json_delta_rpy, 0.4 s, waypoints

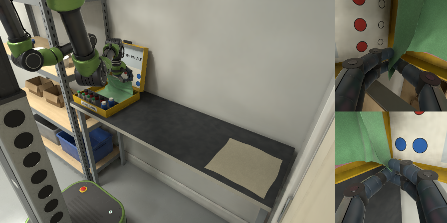R 543 29 146, 63 1 -78, 78 1 63, 0, tips 0 -2 146, 12 4 148, -12 3 146. L 541 242 138, 63 1 -78, -78 -1 -63, 0, tips 0 5 146, 12 -4 146, -12 -6 148. Base. Camera -310 -882 718, 68 50 -54, 60 -80 2

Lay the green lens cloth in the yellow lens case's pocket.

{"right": {"position": {"x": 5.2, "y": 0.3, "z": -4.8}, "rotation": {"roll": -0.1, "pitch": 0.4, "yaw": 0.1}, "thumb": {"thumb_x": 0.0, "thumb_y": 16.2, "thumb_z": -9.1}, "index": {"index_x": 0.0, "index_y": -16.1, "index_z": -8.1}, "middle": {"middle_x": 0.0, "middle_y": -10.1, "middle_z": -4.9}}, "left": {"position": {"x": 4.6, "y": 0.2, "z": -4.5}, "rotation": {"roll": -0.2, "pitch": 0.6, "yaw": 0.0}, "thumb": {"thumb_x": 0.0, "thumb_y": -18.1, "thumb_z": -9.8}, "index": {"index_x": 0.0, "index_y": 12.3, "index_z": -5.7}, "middle": {"middle_x": 0.0, "middle_y": 16.4, "middle_z": -7.6}}, "base": {"forward": 0.0, "left": 0.4, "turn_left": 0.0}}
